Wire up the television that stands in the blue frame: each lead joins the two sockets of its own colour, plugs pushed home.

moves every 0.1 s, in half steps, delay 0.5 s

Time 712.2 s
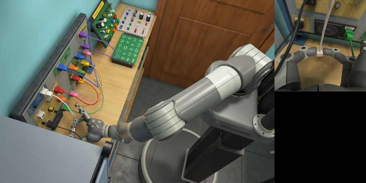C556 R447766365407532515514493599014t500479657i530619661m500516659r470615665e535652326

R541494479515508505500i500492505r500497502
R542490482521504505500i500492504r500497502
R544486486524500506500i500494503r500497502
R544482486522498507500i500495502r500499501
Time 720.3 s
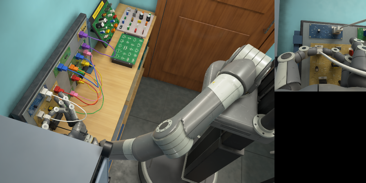C556 R432710353419450531535501594011t500480657i530596676m500515659r470595676e545664317

R489500506
R486498507
R484498508
R484498510
R481498511
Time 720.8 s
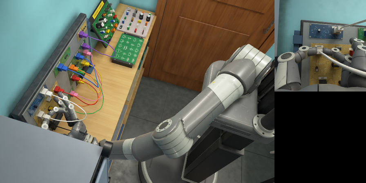C556 R431710353419451531535501594011t500480657i530596676m500515659r470595676e544664318

R479498512
R479498512
R478498515
R474498516
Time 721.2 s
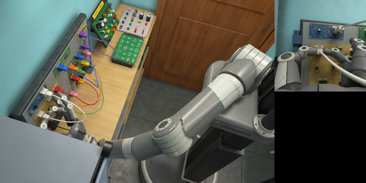C556 R430710353419451531535501594011t500481657i530596676m500515659r470595676e544665318

R471496519
R470498522
R473498520
R483500513
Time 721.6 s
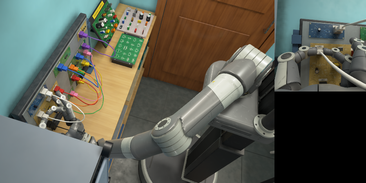C556 R429710354418451531535501594011t500481657i530596676m500515659r470595676e543665319

R491500505
R493500505
R493500505
hold
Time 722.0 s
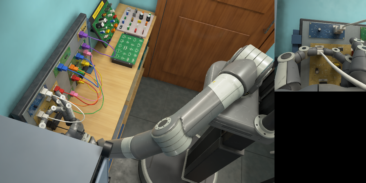C556 R429709354418451531535501594012t500481656i530596676m500516658r470596675e543665320

hold
R498502501500500500500 B500500500
hold
hold
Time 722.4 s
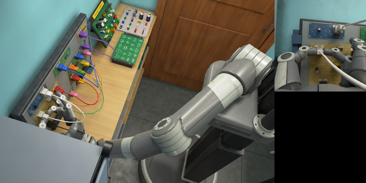C556 R429710354418451531535501594011t500481657i530596676m500516659r470596675e543665319

hold
R500500500
hold
hold
hold
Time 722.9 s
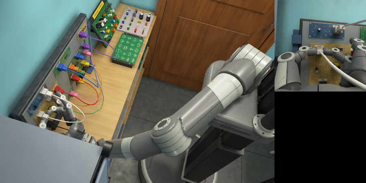C556 R429710354418451531535501594011t500481657i530596676m500515659r470596676e543665319

Rt500515492i500499500m500476486
Rt500505498m500492497
Rt500499500i500501500m500500501
Rt500498500i500501500m500502500
Rt500496500m500502500
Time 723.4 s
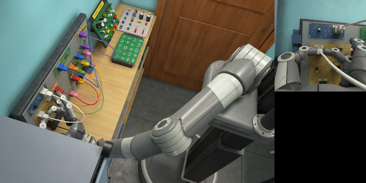C556 R429710354418451531535501594011t500481657i530595676m500515659r470595676e544665319

Rm500502499
R498500501
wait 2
R503506501
R506512500
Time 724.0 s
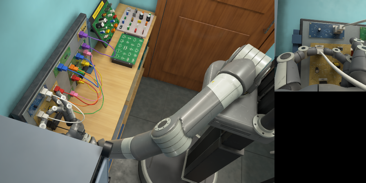C556 R429710354418451531535501594015t500479657i530596676m500518660r470595676e544665319

R516518498i500502499r500502499
R524522495501500497500i500515492m500501500r500514493
R530524493500500496500i500517490m500501501r500520489
R531524491498500494500i500520487r500517490
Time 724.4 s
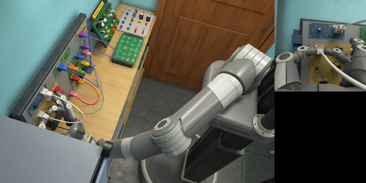C556 R429710354418451531535501594019t500477657i530596676m500519659r470595676e543665319

R534526489497500491500i500515489m500501501r500516489
R533524492497500491500i500512491r500511491
R528520494497500492500r500508493
R518514496i500503497r500503497
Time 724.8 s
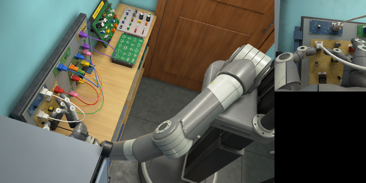C556 R432714353418452531535500594020t500476657i530599674m500519659r470599674e545667318

R508506497t500501501i500501499r500503497
R502502499i500501499r500503497
Ri500504496r500503497
Rr500503497
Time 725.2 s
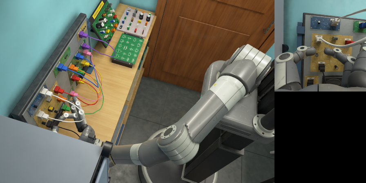C556 R440719351415457531534500594021t500476657i530621660m500520660r470621660e549665313

R500500500499500498500i500503497r500506494
Ri500504496
R510502498499500496500i500504496
R522508496497500492500
R535512491493500488500
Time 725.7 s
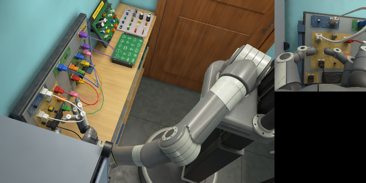C556 R442721350414459531535500594020t500477658i530622659m500520660r470618663e550665312

R548516486493502481500i500503498
R558514483492500477500
R562512483492500477500e523434475
R565510485492500477500e520436480
